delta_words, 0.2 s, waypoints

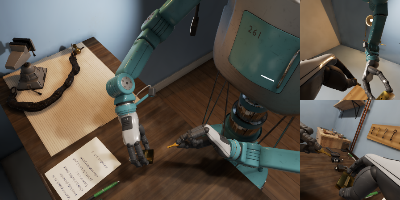R -16 706 367, 39 88 -28, -14 -24 -96, 43, tips 15 19 124, 21 77 125, 3 77 125. L 88 647 370, -97 19 -18, 24 93 -28, 0, tips 15 -43 124, 16 -53 125, 6 -45 63. Camera 808, 0 77 64, 100 0 0

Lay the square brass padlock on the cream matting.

R left 11 up 26 away 1 tipnear 7 ccw 12 tipright 3 close 15t504538487i499473493m501485496 L left 23 down 4 away 13 tipnear 1t506477490i505523488m500500500
